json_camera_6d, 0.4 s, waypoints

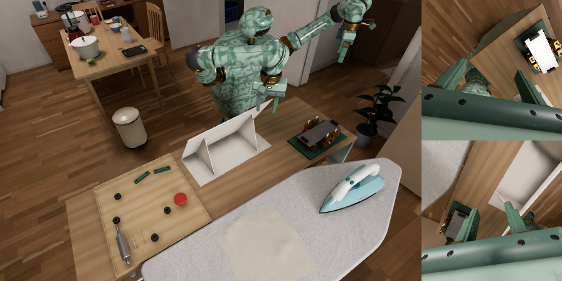R 207 -120 877, 6 69 72, -97 -14 22, 46. L 614 -405 1111, 6 69 72, -34 69 -63, 88. Base. Camera 889, -6 -69 -72
{"right": {"position": [0.207, -0.120, 0.877], "rotation": [-0.251, 0.708, -0.661, -0.966, -0.141, 0.217], "gripper": 0.046}, "left": {"position": [0.614, -0.405, 1.111], "rotation": [0.937, 0.214, -0.276, -0.344, 0.692, -0.634], "gripper": 0.088}, "base": [0.000, 0.000, 0.000]}

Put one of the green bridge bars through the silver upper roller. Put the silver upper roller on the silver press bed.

{"right": {"position": [0.206, -0.120, 0.876], "rotation": [-0.251, 0.708, -0.660, -0.966, -0.140, 0.218], "gripper": 0.046}, "left": {"position": [0.613, -0.405, 1.110], "rotation": [0.937, 0.213, -0.276, -0.344, 0.693, -0.634], "gripper": 0.088}, "base": [-0.003, -0.035, 0.000]}
